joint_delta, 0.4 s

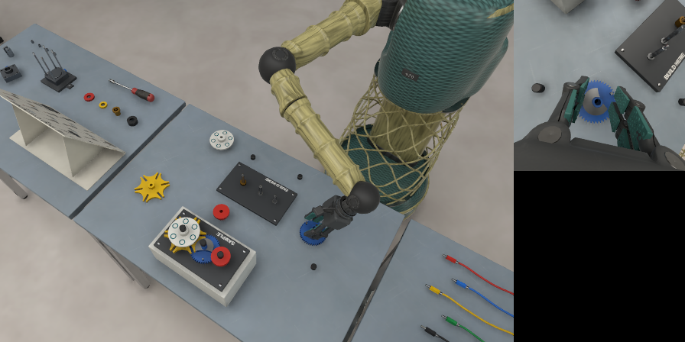R joints 93 12 80 85 72 98 128, 823 59 59, 26 -38 -89, -82 -57 1, 46. Torso joints 573. Camera 1325 259 1173, -41 -35 -84, -65 76 0

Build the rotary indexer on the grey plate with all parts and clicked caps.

R496500497499497495501500
